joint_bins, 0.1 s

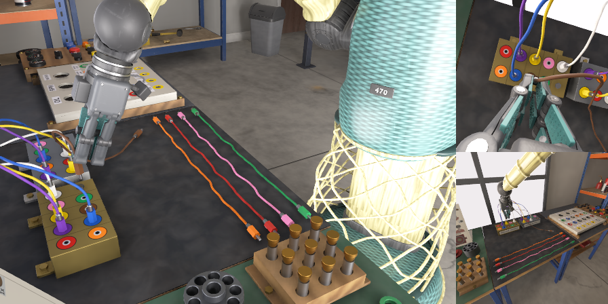R joints 143 11 11 94 -43 -37 55, 877 -257 168, 35 -15 -93, -39 -92 1, 8. Torso joints 473. Base. Camera 1183 324 531, -66 -56 -51, -65 76 0

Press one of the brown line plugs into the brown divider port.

125 127 126 129 127 133 129 1 128 128 128 128
